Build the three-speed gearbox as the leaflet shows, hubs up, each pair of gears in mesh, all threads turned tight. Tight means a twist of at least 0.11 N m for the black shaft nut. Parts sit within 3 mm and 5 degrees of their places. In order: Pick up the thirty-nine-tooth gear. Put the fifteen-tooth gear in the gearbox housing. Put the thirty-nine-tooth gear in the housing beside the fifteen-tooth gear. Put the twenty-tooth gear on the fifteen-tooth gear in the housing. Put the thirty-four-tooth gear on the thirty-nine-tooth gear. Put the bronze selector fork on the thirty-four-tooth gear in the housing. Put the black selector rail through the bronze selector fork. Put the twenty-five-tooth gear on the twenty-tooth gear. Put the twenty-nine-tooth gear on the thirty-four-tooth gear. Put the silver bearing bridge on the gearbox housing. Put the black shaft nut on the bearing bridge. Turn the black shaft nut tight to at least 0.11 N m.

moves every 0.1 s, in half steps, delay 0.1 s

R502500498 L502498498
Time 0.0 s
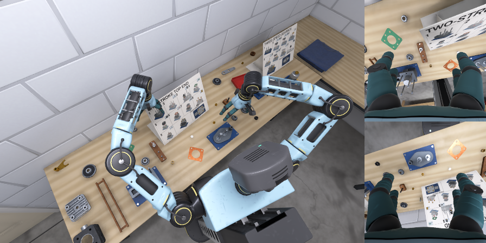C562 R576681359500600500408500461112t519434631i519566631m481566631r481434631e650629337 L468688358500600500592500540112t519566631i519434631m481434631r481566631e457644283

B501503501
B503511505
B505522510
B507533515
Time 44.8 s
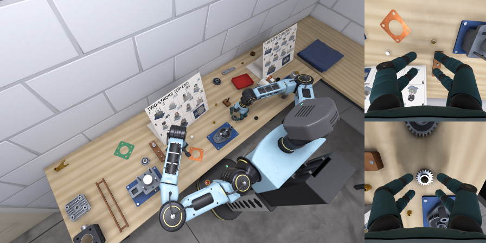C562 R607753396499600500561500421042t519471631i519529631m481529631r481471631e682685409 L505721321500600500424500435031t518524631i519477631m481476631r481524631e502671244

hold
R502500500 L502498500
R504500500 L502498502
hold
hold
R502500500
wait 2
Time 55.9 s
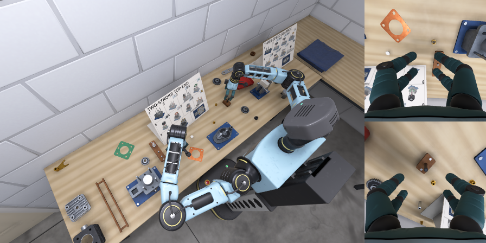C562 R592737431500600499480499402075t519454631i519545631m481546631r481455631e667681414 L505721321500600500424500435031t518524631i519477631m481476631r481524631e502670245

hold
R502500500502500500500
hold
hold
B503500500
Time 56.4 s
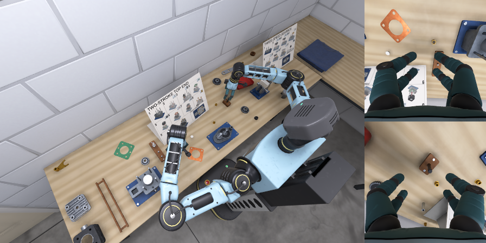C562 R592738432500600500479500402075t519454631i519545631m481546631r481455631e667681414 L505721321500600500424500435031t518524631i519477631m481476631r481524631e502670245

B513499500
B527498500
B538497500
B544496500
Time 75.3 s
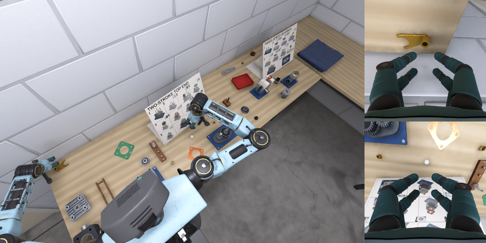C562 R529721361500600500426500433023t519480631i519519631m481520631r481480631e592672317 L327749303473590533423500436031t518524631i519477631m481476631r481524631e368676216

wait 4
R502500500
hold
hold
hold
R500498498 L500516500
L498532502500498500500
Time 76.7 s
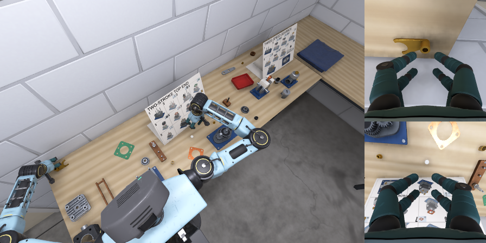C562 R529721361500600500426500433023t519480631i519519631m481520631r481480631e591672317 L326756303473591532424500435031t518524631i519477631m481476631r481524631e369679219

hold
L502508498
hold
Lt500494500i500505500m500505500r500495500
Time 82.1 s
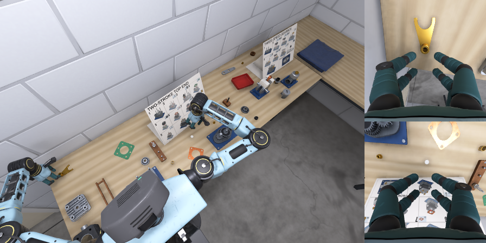C562 R529721361500600500426500433023t519480631i519519631m481520631r481480631e591672317 L334752290500600500577500436032t518524631i519476631m481476631r481523631e369674225

hold
hold
L502516498
L502532500
L502544500
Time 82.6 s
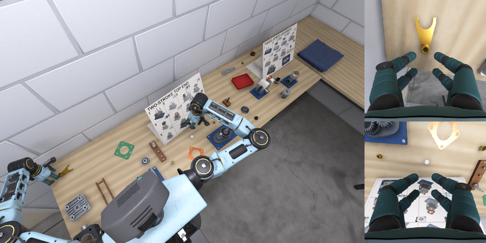C562 R529721361500600500426500433023t519480631i519519631m481520631r481480631e591672317 L334753290500600500577500436032t518524631i519476631m481476631r481523631e369675225

L502546500
L502540498
L500530498
hold
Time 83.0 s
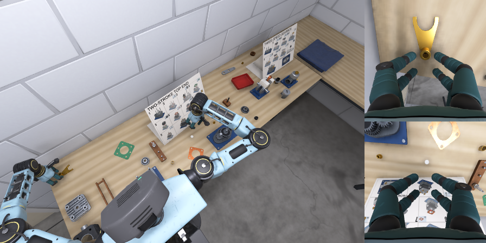C562 R529721361500600500426500433023t519480631i519519631m481520631r481480631e592672317 L334760290500600500577500436032t518524631i519476631m481476631r481523631e370679227

L500508498
hold
Lt500495500i500506500m500506500r500495500
Lt500498500i500503500m500503500r500497500
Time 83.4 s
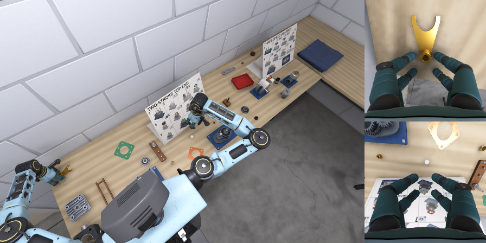C562 R529721361500600500426500433023t519480631i519519631m481520631r481480631e592672317 L334762290500600500577500436032t518524631i519476631m481476631r481523631e370679227

Lt500491498i500514496m500514496r500486496
Lt500496500i500505500m500505500r500496500
Lr500497501
Lt500502501i500497501m500501502r500499502
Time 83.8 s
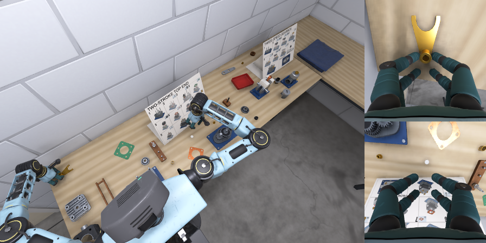C562 R529721361500600500426500433023t519480631i519519631m481520631r481480631e592672317 L334762290500600500577500436019t518518630i519483630m481485630r481515629e370679227

Lt500495498i500508497m500506498r500494498
Lt500487495i500521491m500519491r500481491
L502498498t500478490i500533483m500530483r500470483
L502492498m500525485r500475485
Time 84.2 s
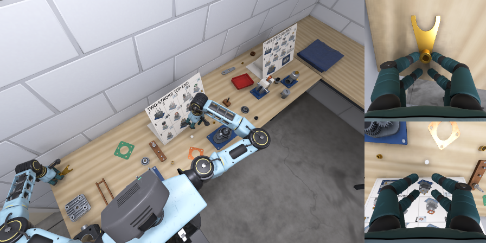C562 R529721361500600500426500433023t519480631i519519631m481520631r481480631e591672317 L334762290500600500577500436016t518516630i519485630m481494627r481506627e370679227

L502486498i500529485m500519489r500481489
L500480498t500481492i500527486m500517490r500483490
L500476498502500500500i500526487m500517491r500483491
L502472498t500483493m500516491r500484491
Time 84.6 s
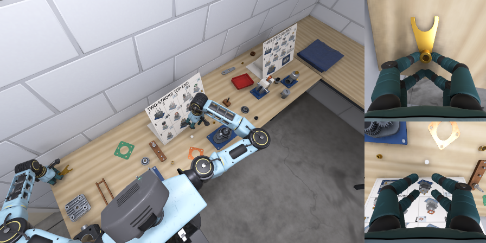C562 R529721361500600500426500433023t519480631i519519631m481520631r481480631e592672317 L334760290500600500577500436015t518516630i519485630m481495627r481505627e370678226

L502472498i500525487m500515492r500485492
L502478498t500484494i500525488
Lm500514493r500486493
Lt500485494i500524489m500513493r500487493
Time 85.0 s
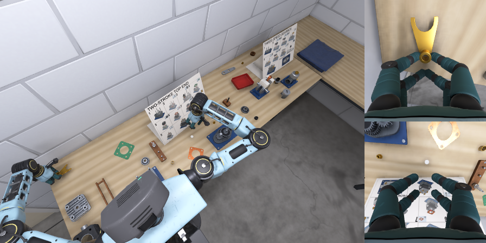C562 R529721361500600500426500433023t519480631i519519631m481520631r481480631e592672317 L334756290500600501577500436015t518516630i519485630m481495627r481505627e369677225

Li500523489
Lt500486494i500522489m500512493r500488493
Li500522490m500511494r500488494
L502496498500502500500t500487495i500521490r500489494
L502488498500512500500
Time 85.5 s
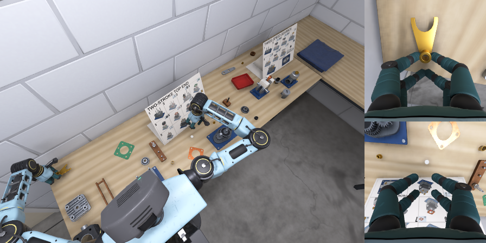C562 R529721361500600500426500433023t519480631i519519631m481520631r481480631e592672317 L334756290500600501577500436015t518516630i519485630m481495627r481506627e369677225

L502476498500524502500
Re498500502 L504464498500542502500e500480496
L506452500498556502500
L512440501498570502500
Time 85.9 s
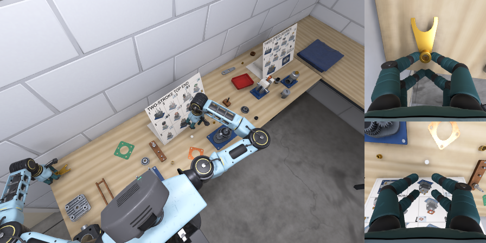C562 R529721361500600500426500433023t519480631i519519631m481520631r481480631e592672317 L334752290499600500567501425015t518516630i519485630m481495627r481506627e369674224

L518434501496580502500
L528432502496588502500
L536432504496592500500
L547438507496594500500e501472488
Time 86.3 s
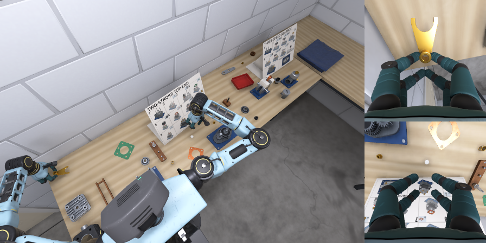C562 R529721361500600500426500433023t519480631i519519631m481520631r481480631e592672317 L337742290498600499528500404015t518516630i519485630m481495627r481506627e369670221

L555446509496594500500
L563456510496594500500
L569466512494594500500
L573474511494594500500
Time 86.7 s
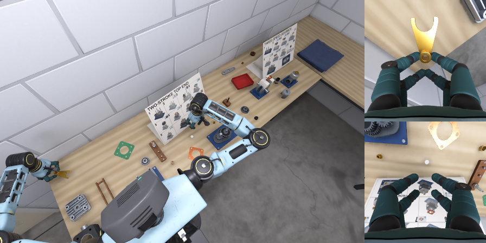C562 R529721361500600500426500433023t519480631i519519631m481520631r481480631e591672317 L346734292497600499477498403015t518516630i519485630m481495627r481506627e369667219

L575480513494592500500e502486504
L575482513494592500500
L575482513494594498500
L575482513492594499500
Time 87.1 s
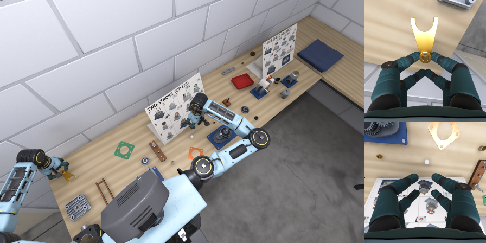C562 R529721361500600500426500433023t519480631i519519631m481520631r481480631e591672317 L358731294495600498432495427015t518516630i519485630m481495627r481506627e369665220

L575482513492594499500
L575484511492592499500e505486520
L577484511492592499500
L577484511492594499500
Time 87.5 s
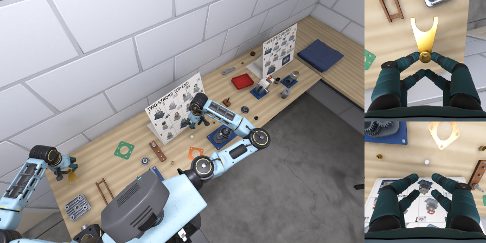C562 R529721361500600500426500433023t519480631i519519631m481520631r481480631e591672317 L370728296493600496404493471015t518516630i519485630m481495627r481506627e370663223

L577484511492594499500
L575484513492594497500
L575482513492592497500
L575482513490592497500e510486537
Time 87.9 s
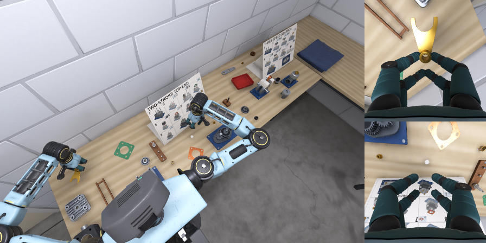C562 R529721361500600500426500433023t519480631i519519631m481520631r481480631e591673317 L382726299492600496403493523015t518516630i519485630m481495627r481506627e371662227

L573484511490590499500e510486535
L567486510492582499500e512486537
L559488508492572499500
L544490505494556496500
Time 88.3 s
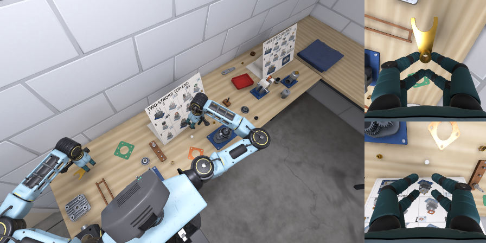C562 R529721361500600500426500433023t519480631i519519631m481520631r481480631e591672317 L393723301491599495425496566015t518516630i519485630m481495627r481506627e373660233

L532492504496542498500
L520494501498524498500
hold
hold
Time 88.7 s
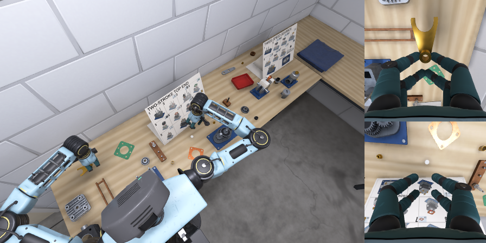C562 R529721361500600500426500433023t519480631i519519631m481520631r481480631e591672317 L398722302490599494441499581015t518516630i519485630m481495627r481506627e373660235

hold
hold
L500498498500500500500
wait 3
B500498500
B499494500
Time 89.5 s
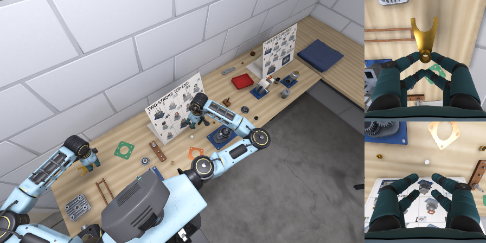C562 R529721361500600500426500433023t519480631i519519631m481520631r481480631e592672317 L399722302491599494442499582015t518516630i519485630m481495627r481506627e374660235

R500498498 B497488500
B495482500
B494475501
B493469501
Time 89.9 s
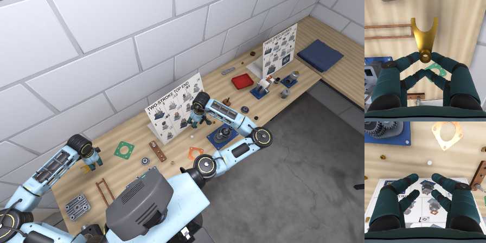C562 R534720364500600500426500433023t519480631i519519631m481520631r481480631e599672320 L404722304491599494442499582015t518516630i519485630m481495627r481506627e381660238

B492464501
B491459500
B490454501
B489449501
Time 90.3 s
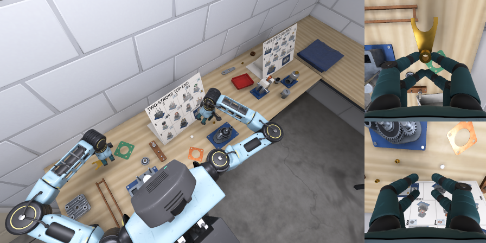C562 R550720371500600500426500433023t519480631i519519631m481520631r481480631e615672328 L419722311491599494442499581015t518516630i519485630m481495627r481506627e397660245

B488446501
B487442501
R502500498 B486439501
B485437501
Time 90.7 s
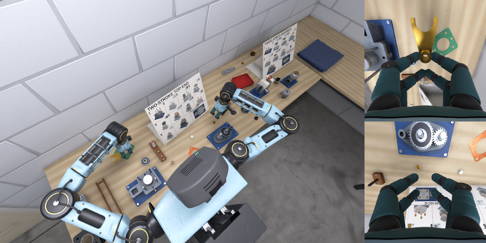C562 R572720382500600500426500433023t519480631i519519631m481520631r481480631e638672339 L442722321491599494442499581015t518516630i519485630m481495627r481506627e420660256

B485436501
B485435501
B485434501
B485434502
